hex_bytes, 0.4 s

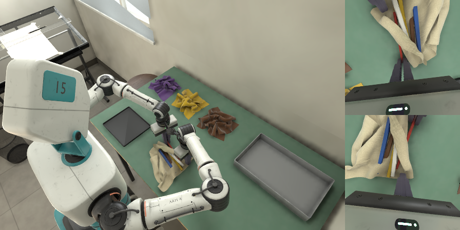R 3 1011 547, 0 100 0, 73 0 68, 0. L -106 1009 677, 1 100 0, -87 1 -50, 7. Base. Camera 1025, -6 76 65, 100 7 0

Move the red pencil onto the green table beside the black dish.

800800800800800800FFF7BF8007FE800800800F3F800800800
